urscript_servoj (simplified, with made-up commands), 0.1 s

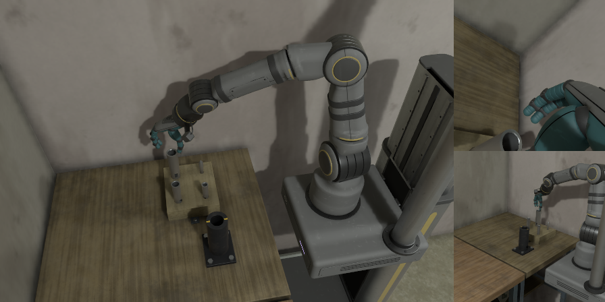R joints 83 8 68 112 -31 32 35, 486 -149 984, 0 0 -100, 86 -50 0, 49, tips 13 9 104, 18 70 105, 4 71 105. Torso joints 492. Camera 448 609 1724, -11 -69 -71, -99 17 -1
servoj([1.4409, 0.1443, 1.1915, 1.9495, -0.5338, 0.5581, 0.6043])
rq_move(101)
set_thumb([0.013, 0.009, 0.104])
set_index([0.018, 0.070, 0.105])
set_middle([0.004, 0.071, 0.105])
set_torso([0.492])

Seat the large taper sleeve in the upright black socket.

servoj([1.3972, 0.1596, 1.1405, 2.0033, -0.6024, 0.5016, 0.6687])
rq_move(128)
set_thumb([0.013, 0.014, 0.104])
set_index([0.018, 0.065, 0.105])
set_middle([0.004, 0.066, 0.105])
